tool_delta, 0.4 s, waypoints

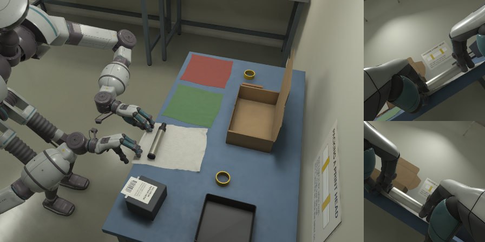R -202 1082 809, 78 61 -12, 60 -79 -10, 76, tips 13 -27 146, 30 69 155, 5 70 155. L -164 1083 951, 70 64 -32, -58 77 26, 0, tips 23 -58 149, 30 -74 156, 6 -72 155. Base. Camera 1939, 0 74 68, 100 0 0

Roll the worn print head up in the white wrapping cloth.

R501497497503500500499t500500500i501499499m500499500 L500501501499500500501t502492497i500506498m500503499 B500500500
